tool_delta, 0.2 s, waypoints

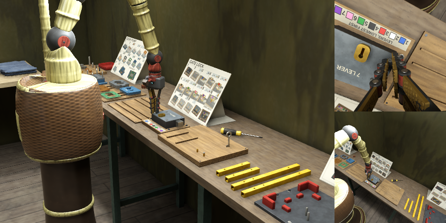R -68 730 2125, -1 100 0, -85 -1 53, 7. Base. Camera 801, 0 33 94, 100 1 0

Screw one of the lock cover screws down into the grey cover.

R501496501501501564493 B500500500
